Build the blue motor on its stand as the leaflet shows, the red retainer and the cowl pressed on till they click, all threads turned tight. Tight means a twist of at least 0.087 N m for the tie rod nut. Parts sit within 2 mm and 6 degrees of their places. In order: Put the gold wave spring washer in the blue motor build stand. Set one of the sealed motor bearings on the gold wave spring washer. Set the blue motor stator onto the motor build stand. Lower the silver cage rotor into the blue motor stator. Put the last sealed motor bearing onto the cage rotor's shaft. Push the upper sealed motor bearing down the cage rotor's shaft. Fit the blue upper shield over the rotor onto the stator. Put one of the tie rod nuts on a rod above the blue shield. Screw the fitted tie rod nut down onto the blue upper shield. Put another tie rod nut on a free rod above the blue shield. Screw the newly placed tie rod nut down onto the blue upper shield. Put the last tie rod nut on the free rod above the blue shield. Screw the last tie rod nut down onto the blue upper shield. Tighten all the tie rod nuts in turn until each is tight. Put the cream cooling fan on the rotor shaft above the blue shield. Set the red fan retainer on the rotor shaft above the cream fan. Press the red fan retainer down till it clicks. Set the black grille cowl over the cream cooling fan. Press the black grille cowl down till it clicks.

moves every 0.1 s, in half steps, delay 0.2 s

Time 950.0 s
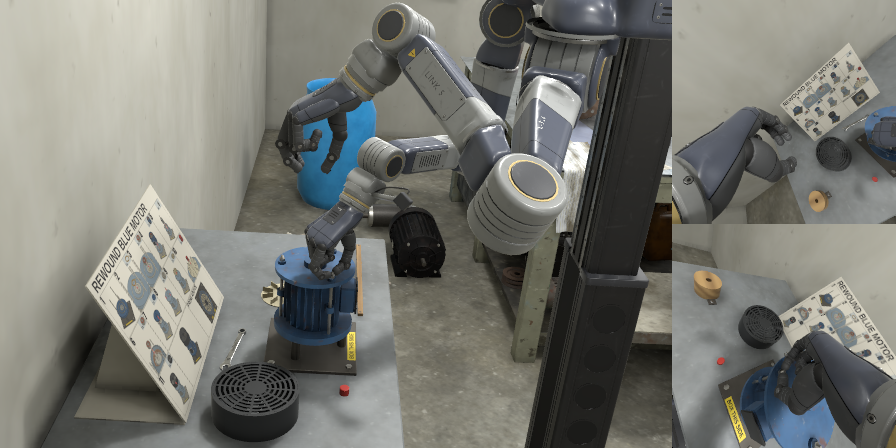C525 R508677566500600501419501441000t517536607i519555609m507545562r490543556l478541551e582640636 L498605523497600499599502488026t515473624i524433625m507433625r490460566l479461559e560589459

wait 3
R503500502500514500500
R503500502500528500500
R505500503500534500500
R503500502500532500500
R503500502499520502500
hold
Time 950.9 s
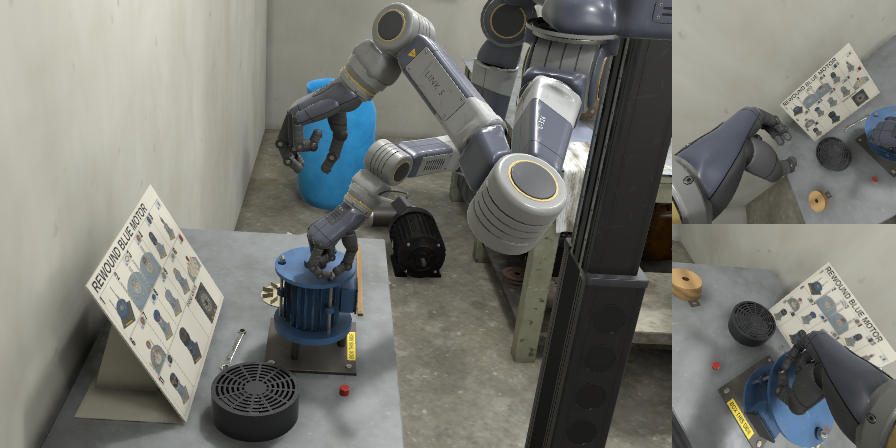C525 R508677566501600500410501456000t517536607i518556609m507545562r490543556l478541551e582640636 L498605523497600499599502488026t515473624i524433625m507433625r490460566l479461559e560589459

R503500502500502500500
hold
hold
Rt505524482i506477481
Rt505526479i506475478
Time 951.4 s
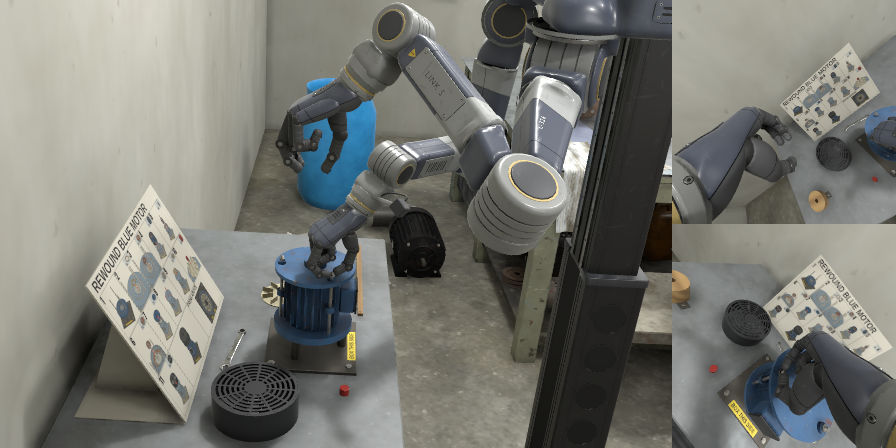C525 R508677566500600500407500464000t516536607i518556609m507545562r490543556l478541551e582640636 L498605523497600499599502488026t515473624i524433625m507433625r490460566l479461559e560589459

Ri507474478l500500499
hold
Rt505526479
hold
hold
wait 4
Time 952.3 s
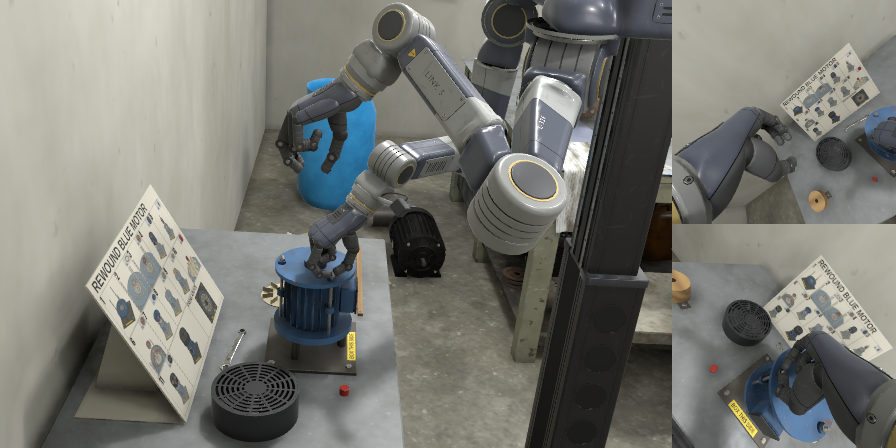C525 R508677566500600500407500464000t516536607i518556609m507545562r490543556l478541551e582640636 L498605523497600499599502488026t515473624i524433625m507433625r490460566l479461559e560589459

Rt505522485i506478483
Rt502509495i502490495
Rt500499500i500501500
Rt500498500i500502500
Rt500496500i499504500
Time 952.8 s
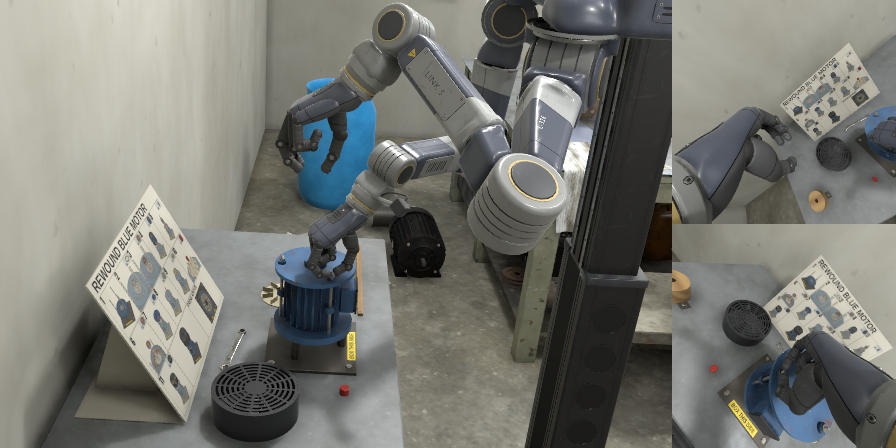C525 R508676566500600500407500464000t516536607i518556609m507545562r490543556l478541551e582640636 L498605523497600499599502488026t515473624i524433625m507433625r490460566l479461559e560589459

Rt500495500i499505500
Rt500495500i499507499m500499505r500499502l500499501
Rt501497500m500499506r500498506l501498505
Ri500503499r500498505l501499504
Rm499500506r500499507l501499506
